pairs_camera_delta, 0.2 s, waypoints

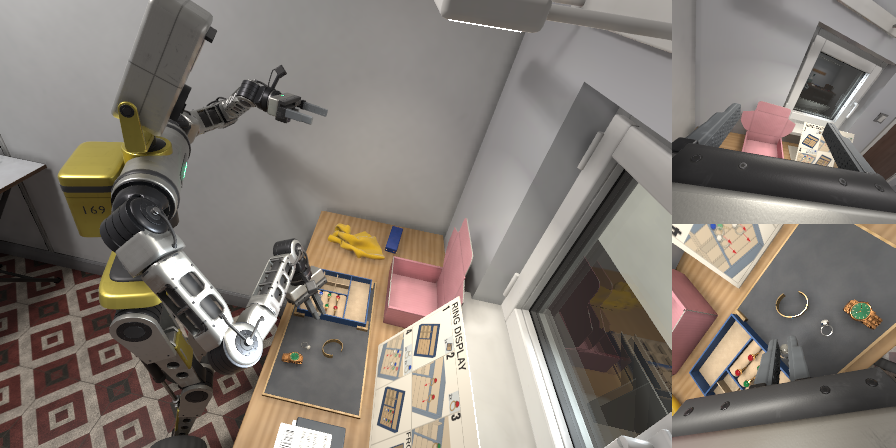R -49 246 1013, 36 84 40, -71 52 -48, 12. L -56 -301 1012, 92 35 -16, -31 42 -85, 110. Base. Camera 903, 12 -79 -60

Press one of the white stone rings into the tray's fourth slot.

R: position x=-9 y=-29 z=+44 rotation rx=-8.7 ry=-5.6 rz=-15.3 grip=-12 | L: position x=+0 y=+0 z=+0 | base forward=+0 left=+0 turn_left=+0.0
